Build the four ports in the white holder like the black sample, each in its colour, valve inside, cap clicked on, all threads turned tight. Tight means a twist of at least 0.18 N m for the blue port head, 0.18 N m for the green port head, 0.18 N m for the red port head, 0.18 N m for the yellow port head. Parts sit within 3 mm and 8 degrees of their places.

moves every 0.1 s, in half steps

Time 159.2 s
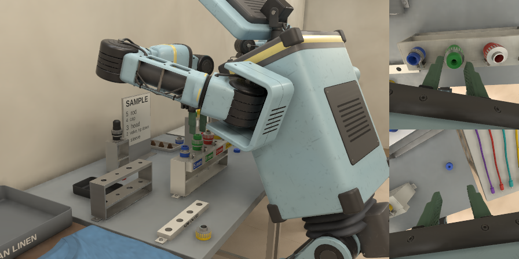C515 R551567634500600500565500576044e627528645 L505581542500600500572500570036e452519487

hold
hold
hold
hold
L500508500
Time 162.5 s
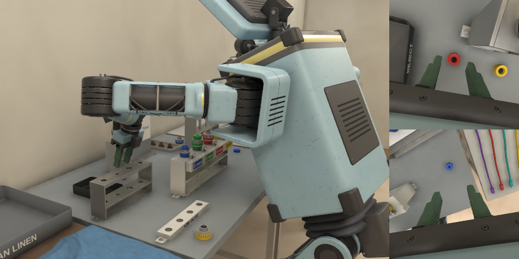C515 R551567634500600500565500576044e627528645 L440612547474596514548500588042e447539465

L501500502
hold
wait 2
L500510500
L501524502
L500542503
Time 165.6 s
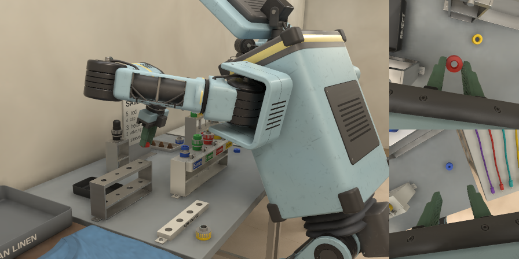C515 R551567634500600500565500576044e627528645 L463593551473595514548500588028e448529473

L590442516
L590444516
L590448516e521454558
L591448515e526452562
L593448513
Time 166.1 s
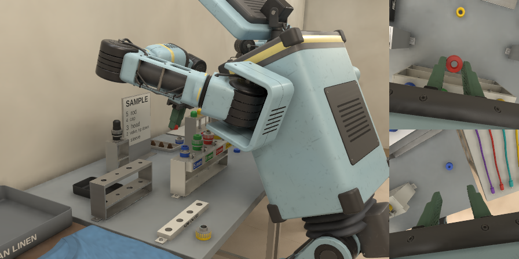C515 R551567634500600500564500576044e627528645 L488578555474595514548500588028e453518489

L592450516
L592458516
L590462516
L576478512
L555498509
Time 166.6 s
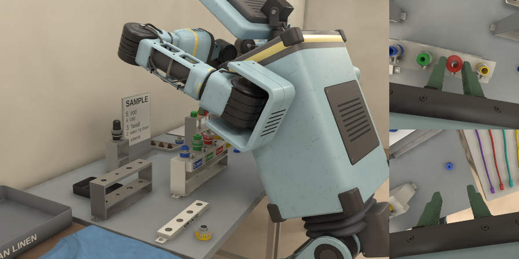C515 R551567634500600500565500576044e627528645 L512567559474595514548501588028e463509506

L527516504
L507524502
L500518500
hold
hold
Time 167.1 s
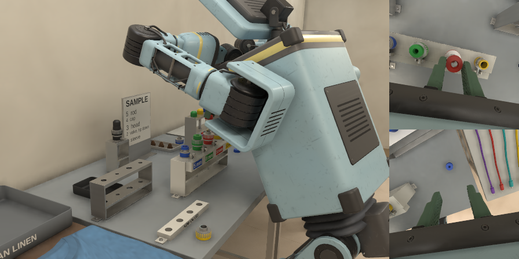C515 R551567634500600500565500576044e627528645 L515571559474596514548500588028e465510510

hold
L498508501e503496500
L500520500
L500536500
L500546500
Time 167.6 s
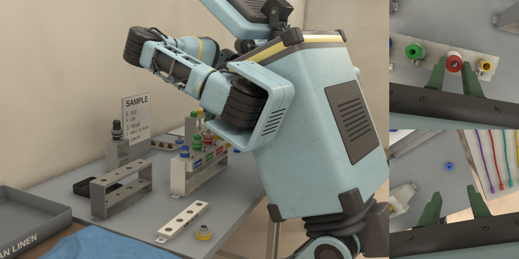C515 R551567634500600500565500576044e627528645 L515576559474596514548500588028e465511511

L500542500
L502532499
L500522500
L500516500
L500510500
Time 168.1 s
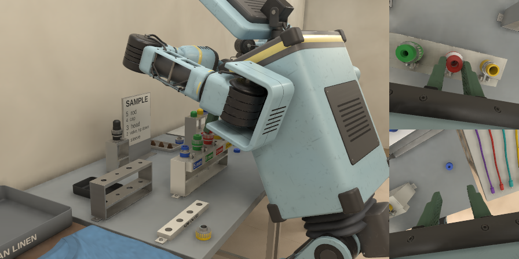C515 R551567634500600500565500576044e627528645 L515584559474596514548500588028e464516513

hold
hold
hold
L500498500500498500510
L500498500500498500509
L500500500
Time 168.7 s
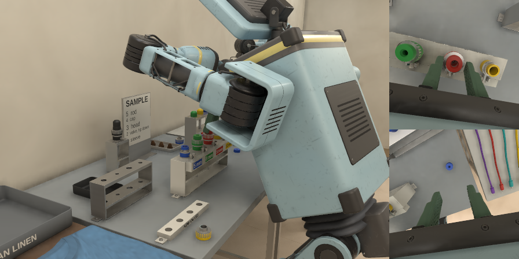C515 R551567634500600500565500576044e627528645 L515584559474596514547500588037e465516513

hold
L500498500498500494500
L498494501493500485500
L497492500489500478500
L499492498486500475500
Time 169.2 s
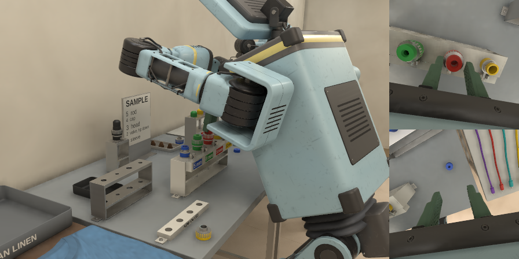C515 R551567634500600500565500576044e627528645 L515582559486599508547500588037e462518510

L500490500486500475500
L500490500486500478500
L500494500491500484500
L500498500496500493500
hold
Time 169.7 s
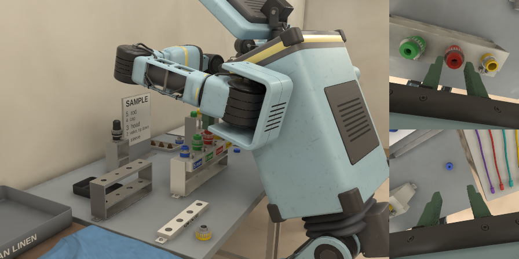C515 R551567634500600500565500576044e627528645 L515581559500600500547500588037e459523507

hold
L500500500500500500475
hold
hold
hold
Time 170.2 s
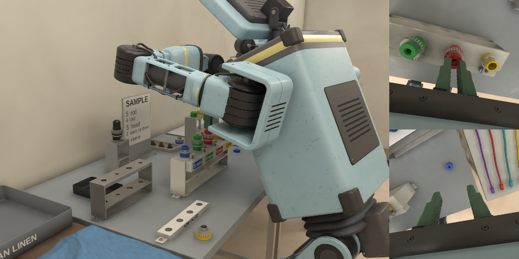C515 R551567634500600500565500576044e627528645 L515581559500600500547500588012e458523507

L500504500
L500510500
L500516500
L500516500
L500516500
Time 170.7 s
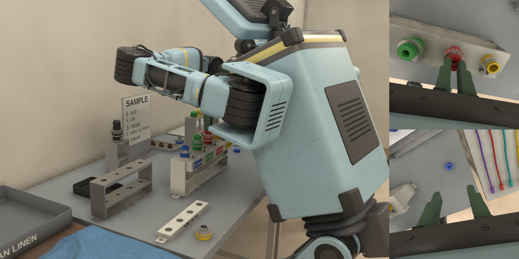C515 R551567633500600500565500576044e627528645 L515582559500600500547500588012e458524507

L500520500e500500503
L500522500e503504503
hold
hold
hold
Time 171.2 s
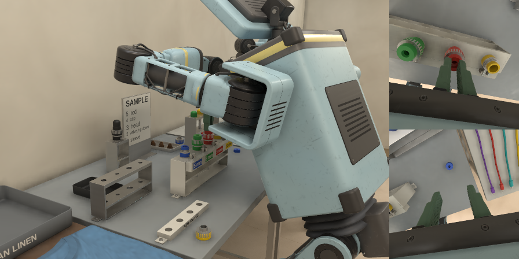C515 R551567633500600500565500576044e627528645 L515583559500600500547500588012e458523507

hold
L500506500
L499490498498502501538
L481468487500504500500
L461452473500508500500
L437458454500510500500
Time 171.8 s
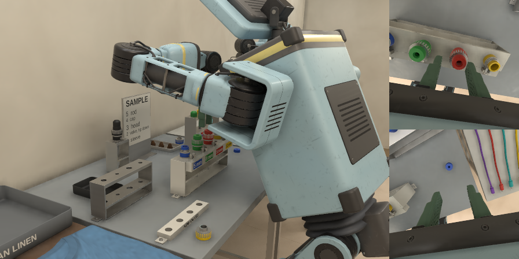C515 R551567634500600500565500576044e627528645 L511577556500600500550500586049e456521502

L420470442500514500500
L410480437499514498500
L409486436499514498500e472512387
L409488436500514500500e483510391
L410488434498514501500e489514391
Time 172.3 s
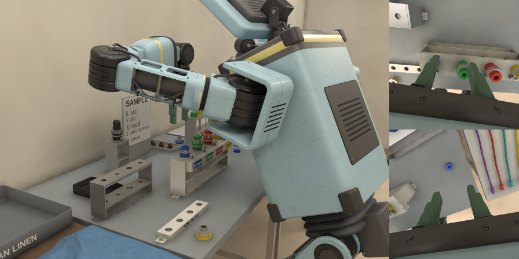C515 R551567634500600500565500576044e627528645 L487571540500600500561499579050e449523473

L409488433498514501500e497518398
L409488436498514501500e504518405
L410490437500514500500e510516413
L409492436500514500500e514518417
L410488437498514501500e516514426
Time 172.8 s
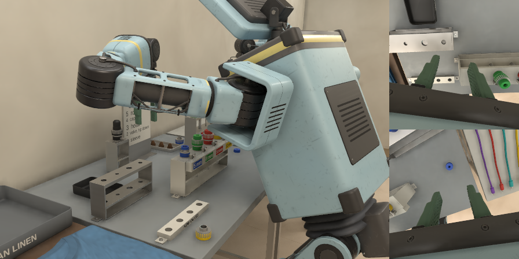C515 R551567634500600500565500576044e627528645 L463568522500600500571500571050e450528447

L420492442498512501500e516512442
L441494458500510500500
L462496474
L482498489498502501500
hold
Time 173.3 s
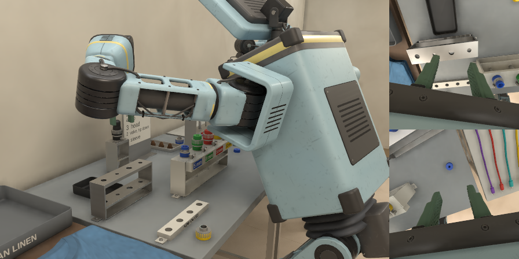C515 R551567634500600500565500576044e627528645 L449567512500600500576500565050e453530438

hold
hold
L500500500
B496496506
B489490516
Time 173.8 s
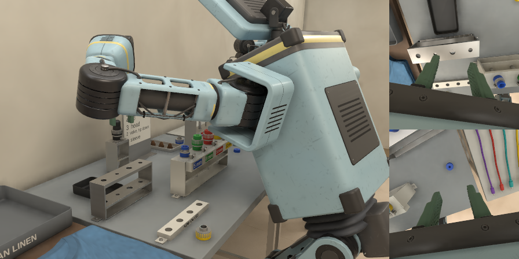C515 R550567633500600500564500577044e627528646 L449567511500600500575500566050e454530437

B481483527
B473476536
B468470544
B465467550
B464465553
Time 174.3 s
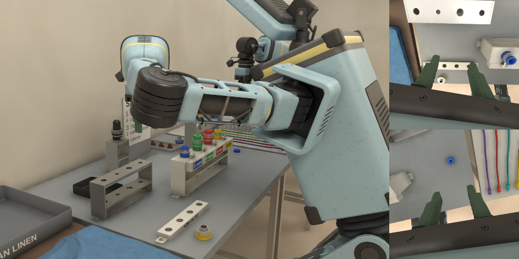C515 R553567629500600500551500586044e626528652 L473567492500600500564500577050e485530421

B463464553
B465466550
B468470546
B473474539
B479481530
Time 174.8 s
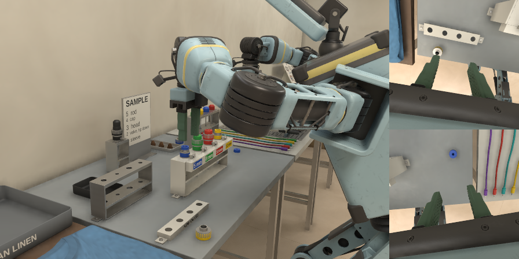C515 R557567624500600500536500593044e624528660 L501566476500600500550500587050e526530408

B486488520
B494495509
hold
hold
hold
